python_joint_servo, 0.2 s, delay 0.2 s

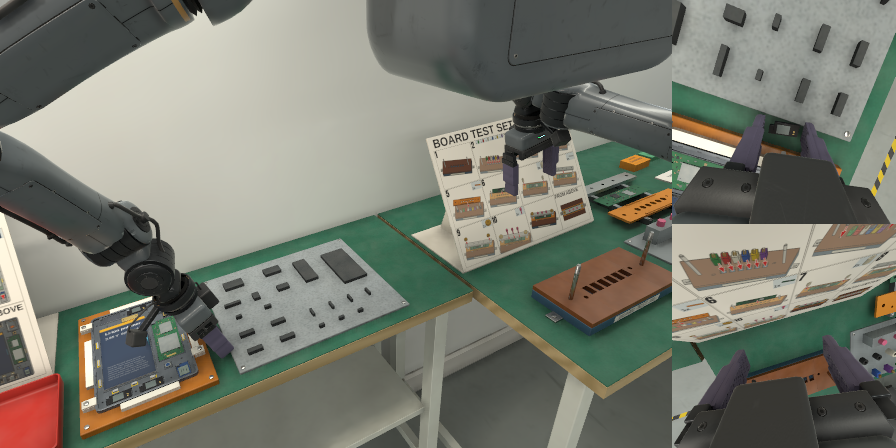R joints -35 10 8 135 3 -100 -1, 238 -350 174, 1 -20 -98, -4 -98 20, 94. L joints 31 67 -86 94 -30 -4 22, 294 345 10, 6 -34 -94, -99 -16 0, 47. Torso joints 597. Base. Camera -362 405 587, 78 -38 -49, -46 -89 -6
right.servo_j([-0.604, 0.170, 0.131, 2.350, 0.047, -1.749, -0.018])
right.gripper.move(0.094)
left.servo_j([0.545, 1.165, -1.508, 1.632, -0.520, -0.073, 0.389])
left.gripper.move(0.047)
torso.move(0.597)
base.move(0.000, 0.000, 0.000)

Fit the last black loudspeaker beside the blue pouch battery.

right.servo_j([-0.603, 0.170, 0.132, 2.351, 0.047, -1.751, -0.019])
left.servo_j([0.545, 1.167, -1.507, 1.633, -0.521, -0.073, 0.389])
left.gripper.move(0.032)
